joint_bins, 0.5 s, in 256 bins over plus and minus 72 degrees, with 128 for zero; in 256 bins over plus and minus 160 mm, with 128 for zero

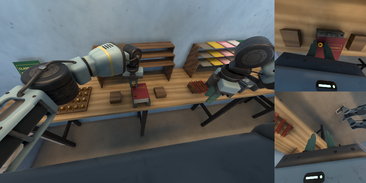R joints 102 79 -71 126 96 -100 -13, 362 -369 1040, -1 0 -100, -87 49 1, 32. L joints 109 -5 -96 51 -87 85 48, 571 -46 957, 0 0 -100, -14 -99 0, 24. Torso joints 459. Base. Head -8 49. Camera 158 -11 1373, 65 -9 -76, -14 -99 0

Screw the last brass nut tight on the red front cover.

128 128 128 128 128 128 128 74 128 128 127 127 129 128 233 55 128 128 128 128 128 128
